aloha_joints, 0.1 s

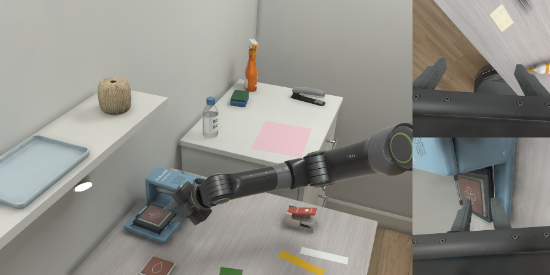R joints 4 51 83 14 -57 145, 512 -656 63, 49 -54 -68, -46 51 -73, 30. L joints 49 11 68 14 -115 8, 641 234 136, 0 0 -100, 0 -100 0, 110. Torso joints 696. Camera 811 398 955, -31 -81 -50, -93 36 0
[0.850, 0.199, 1.187, 0.239, -2.015, 0.145, 1.00, 0.061, 0.882, 1.452, 0.239, -0.996, 2.532, 0.27, 0.696]

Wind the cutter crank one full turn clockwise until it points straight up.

[0.849, 0.199, 1.189, 0.239, -2.016, 0.145, 1.00, 0.001, 0.912, 1.571, 0.247, -1.058, 2.544, 0.42, 0.696]
